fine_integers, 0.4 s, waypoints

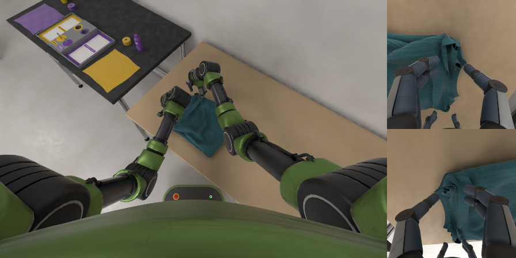R 674 -13 75, 0 0 -100, -64 -77 0, 47, tips 0 -33 145, 12 31 147, -12 31 147. L 531 113 75, 0 0 -100, 64 77 0, 46, tips 0 32 146, 12 -31 147, -12 -31 146. Base. Head 0 66. Camera 94 0 879, 40 0 -91, 0 -100 0
67391,-1340,7529,29529,-10687,-37,4683,0,-3259,14544,1151,3124,14658,-1152,3144,14666,53109,11262,7456,-10607,-29546,33,4599,0,3246,14555,1151,-3073,14662,-1152,-3054,14642,0,0,0,12,11524

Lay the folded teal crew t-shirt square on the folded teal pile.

67816,-1330,2840,29148,-10553,-242,4682,0,-3269,14519,1152,3139,14664,-1151,3188,14651,53092,11675,2748,-10551,-29437,711,4651,0,3256,14530,1152,-3105,14657,-1151,-3081,14645,-1,-2,1,16,11525
